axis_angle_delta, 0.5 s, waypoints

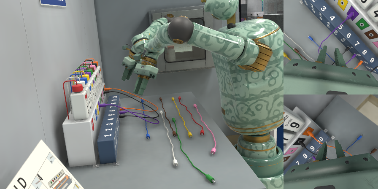R 610 -214 180, 44 -24 -86, -55 -83 -6, 26. L 551 76 169, 43 27 -86, 55 -83 1, 26. Base. Camera 552 1420 504, -1 -97 -25, -100 3 -9

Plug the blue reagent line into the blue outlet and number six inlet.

right position: -4.6 -7.8 -3.8; rotation: -0.03 0.05 -1.00 32.4
left position: -1.3 7.3 -2.9; rotation: 0.00 0.02 1.00 32.5
base: 0.0 0.0 0.0
